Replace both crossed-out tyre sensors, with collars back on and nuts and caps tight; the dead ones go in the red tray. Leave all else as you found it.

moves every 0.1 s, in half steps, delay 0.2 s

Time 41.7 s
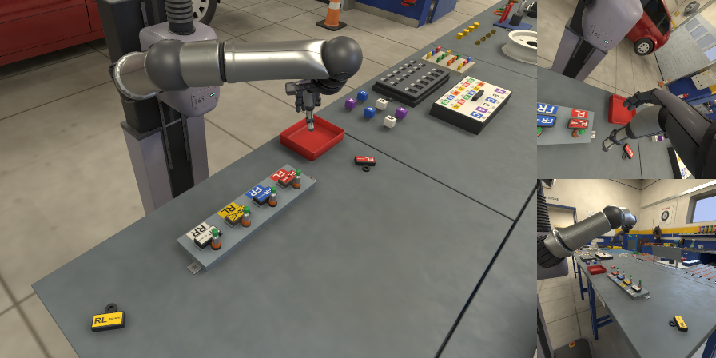C542 R525618421500600500490500600055t513504606i520571606m505573605r492534556e458581401

R499548502500552500500t500508499i500490500m500488500e455534459
R499548502500552500500t500511500i500494500m500495500e452522467
R499548502500552500500t500512500m500495500
R499546502500552500500t500504500i500496499m500497499
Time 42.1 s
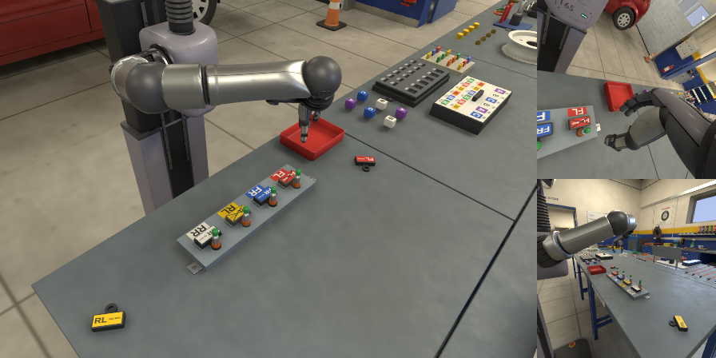C542 R525625421500600500518500598038t513510604i520560606m505561605r492534556e450587393

R501546503500552500500t501520496i499488497m500487496r500500498
R499546502500554500500t500504500i501500500m500499500r500500499
R499548502501552498500t501518495i499494498m500493498r500500499
R499544502499550497500t499495501i501506501m500506502r500500501
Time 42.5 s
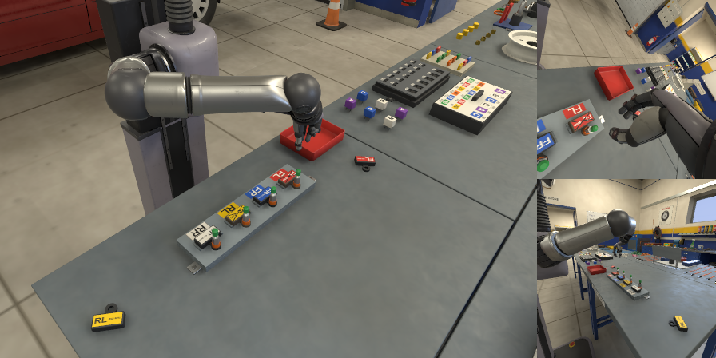C542 R525634421499600500548500587015t513525603i519552604m505553603r492534555e443588391

R501542503498546499500
R501536503500540500500
R501532503500534500500
R499520502500524500500
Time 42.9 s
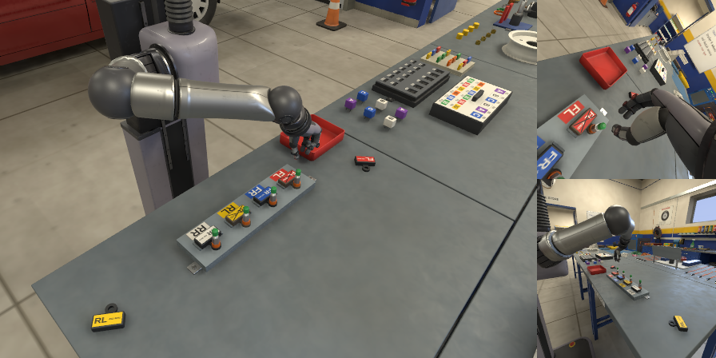C542 R525642421500600500571500570023t512522604i520557605m505558605r492534555e438586390

hold
hold
hold
hold
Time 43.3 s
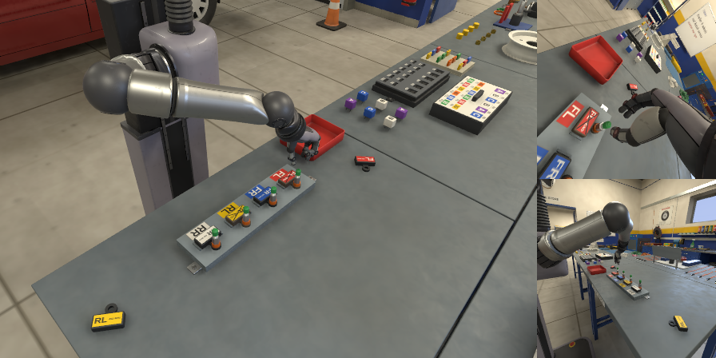C542 R524644421500600500578500562025t512520604i520558605m505559605r492534555e437584390

R503510502
R503522502
R503536502
R502542501
R501540503
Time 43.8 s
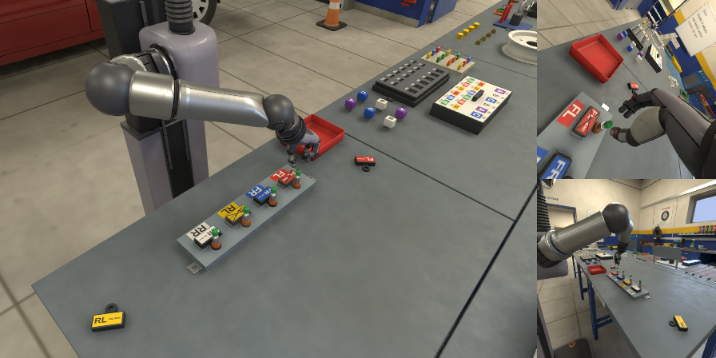C542 R525648421500600500578500562025t512520604i520558605m505559605r492534555e438585390

R501532503
R501518503
hold
hold
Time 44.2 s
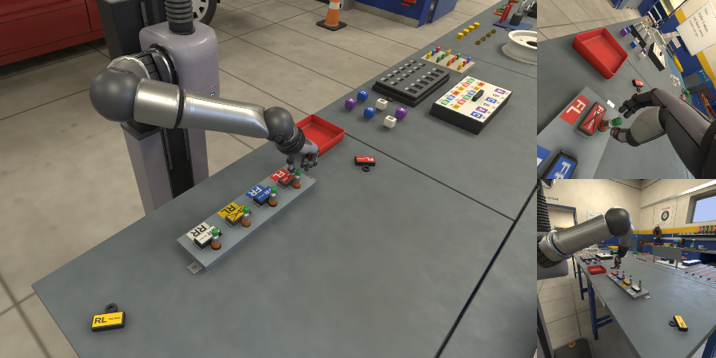C542 R525654421500600500578500562025t512520604i520558605m505559605r492534555e439588389

hold
Rt501503500i500497500m500496500
Rt501504500i500496500m500495500
Ri500496500m500495500
Rt500504500i500496500m500495500
